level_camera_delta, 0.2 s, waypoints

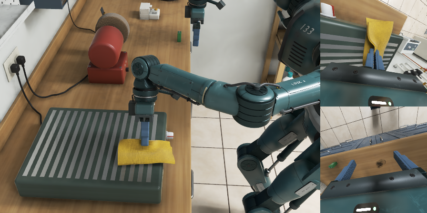R 137 646 1255, 0 100 0, -6 0 -100, 110. L -40 705 735, -2 93 -37, -2 -37 -93, 3. Camera 818, 0 62 78, 100 0 0

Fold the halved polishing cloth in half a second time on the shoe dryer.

L499505509496506500502
